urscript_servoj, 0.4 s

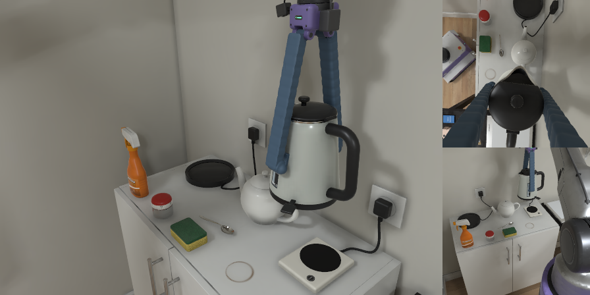R joints 60 63 51 0 65 -100, 504 -816 1077, 0 -1 -100, 65 -76 1, 139. Torso joints 388. Camera -206 -748 1412, 90 15 -41, 15 -99 -4
servoj([1.0446, 1.1002, 0.8912, -0.0019, 1.1415, -1.7506])
rq_move(69)
set_torso([0.388])

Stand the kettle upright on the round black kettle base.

servoj([0.9410, 1.0257, 1.0148, 0.0018, 1.1040, -1.4902])
rq_move(101)
